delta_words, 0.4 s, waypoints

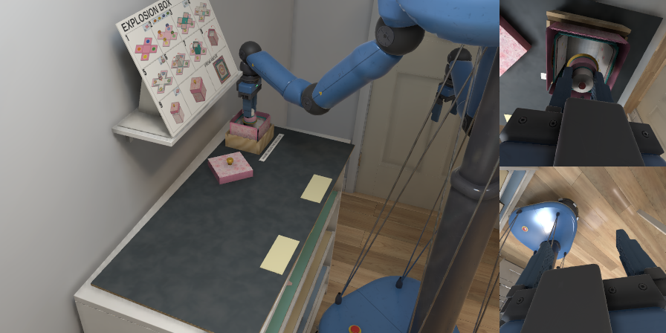R 742 915 1644, 0 100 0, 84 0 54, 94. L 8 874 1580, 0 100 0, 41 0 91, 31. Base. Camera 1881, 1 58 82, 100 -1 0

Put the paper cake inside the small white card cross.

R right 0 L down 61 tipaway 0 close 1 B500500500
